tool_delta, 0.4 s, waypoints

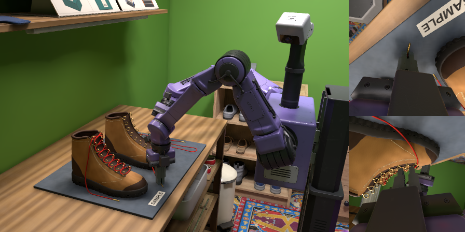R -59 547 1343, -34 58 -74, 92 37 -13, 12. L -29 649 1117, 0 100 0, -92 0 -40, 3. Base. Camera 671, 1 34 94, 100 -4 0

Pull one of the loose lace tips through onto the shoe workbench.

R500500500 L500500474500500502497 B500500500
